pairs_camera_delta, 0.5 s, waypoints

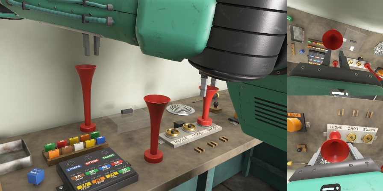R 257 -18 922, -5 95 31, -63 21 -75, 79. L -182 -153 813, -4 95 31, 76 -17 62, 25. Base. Camera 412, 4 -95 -30

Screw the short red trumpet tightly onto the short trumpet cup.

R: position x=+1 y=+0 z=-1 rotation rx=-2.0 ry=+56.0 rz=+18.1 grip=-6 | L: position x=+0 y=+0 z=+0 | base forward=+0 left=+0 turn_left=+0.0
